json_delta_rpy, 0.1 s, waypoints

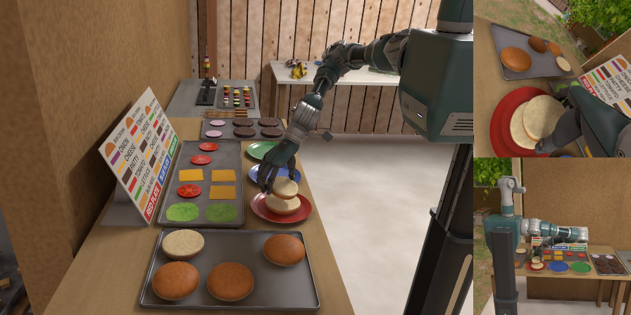R 374 -157 78, 1 -1 -100, 78 63 0, 91, tips 16 -7 124, 21 95 126, 4 102 125, -12 93 121, -28 94 107. Base. Camera 513 822 639, -1 -90 -43, -100 0 2

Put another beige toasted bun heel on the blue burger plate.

{"arm": {"position": {"x": 0.2, "y": -100.0, "z": -10.0}, "rotation": {"roll": -0.1, "pitch": 0.1, "yaw": -0.2}, "grip": 0.93, "thumb": {"thumb_x": 0.0, "thumb_y": 0.4, "thumb_z": 0.4}, "index": {"index_x": 0.0, "index_y": -0.7, "index_z": 0.1}, "middle": {"middle_x": 0.0, "middle_y": -1.0, "middle_z": 0.0}, "ring": {"ring_x": -0.1, "ring_y": 0.5, "ring_z": 0.0}, "little": {"little_x": 0.0, "little_y": 0.0, "little_z": 1.0}}, "base": {"forward": -0.1, "left": 0.2, "turn_left": 0.0}}
